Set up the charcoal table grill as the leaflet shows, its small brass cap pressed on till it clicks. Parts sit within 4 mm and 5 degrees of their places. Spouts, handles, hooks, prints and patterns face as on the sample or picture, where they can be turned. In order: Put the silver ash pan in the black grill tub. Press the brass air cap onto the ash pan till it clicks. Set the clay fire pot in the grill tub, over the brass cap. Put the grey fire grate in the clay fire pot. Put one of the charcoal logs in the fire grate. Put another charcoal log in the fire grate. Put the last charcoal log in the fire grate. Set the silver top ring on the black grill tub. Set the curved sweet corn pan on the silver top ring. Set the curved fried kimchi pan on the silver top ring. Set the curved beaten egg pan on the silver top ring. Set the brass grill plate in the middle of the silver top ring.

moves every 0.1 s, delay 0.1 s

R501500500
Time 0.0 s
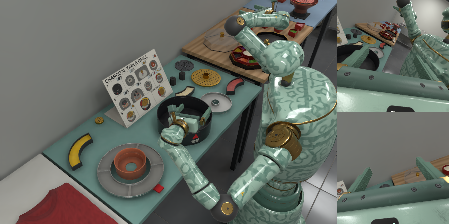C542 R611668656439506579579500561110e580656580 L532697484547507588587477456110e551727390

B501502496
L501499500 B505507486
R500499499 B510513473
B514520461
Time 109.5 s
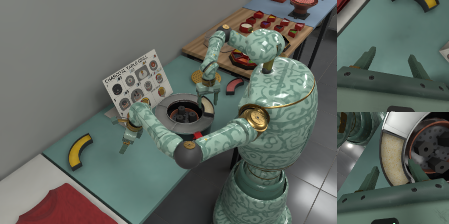C542 R553751549503599488403500475072e578688622 L455745477460591504512500599081e521690416

R500490500
R500484504
R500480511501500501500
R498482525502501501500
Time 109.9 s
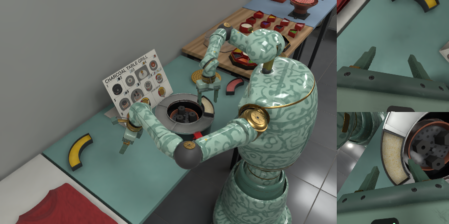C542 R553744551503599489403500475072e580684624 L455745477460591504512500599081e521690416

R497487538503503500500
R497492548503504500500
R496496552504503501500
R496498554505503501500
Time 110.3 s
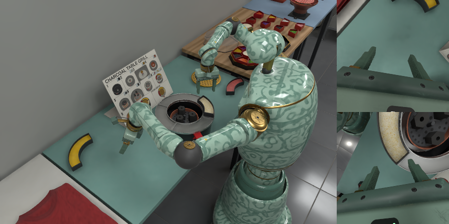C542 R551740571501600493402500480072e593681634 L455745477460591505512500599081e521690416

R496499554505504501500
R496501555505504501500
R495502555505504501500
R495504555505504501500
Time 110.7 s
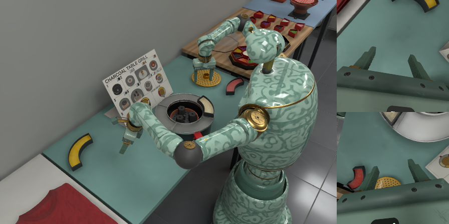C542 R550740592500600498401500485072e603681639 L455745477460591505512500599081e521690416

R496505554505504501500
R496507554505504500500
R495509553505503500500
R496511551505503501500
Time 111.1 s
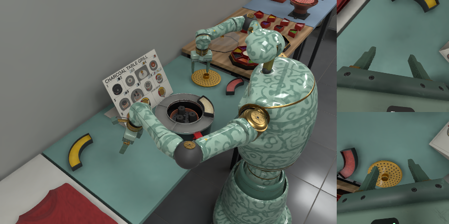C542 R548743616500600504400500491072e613682644 L455745477460591505512500599081e521690416

R496512550505504501500
R496512549504504500500
R496513548504503500500
R496514547505503501500
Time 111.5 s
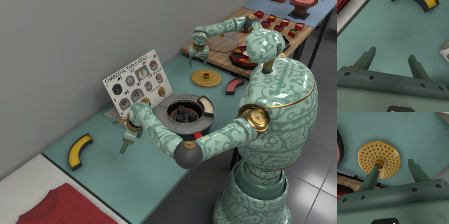C542 R546749641500599511400500497072e617686646 L455745477460591504512500599081e521690416

R496515546505503501500
R496515545504503500500
R496515544504503500500
R497514541505503500500
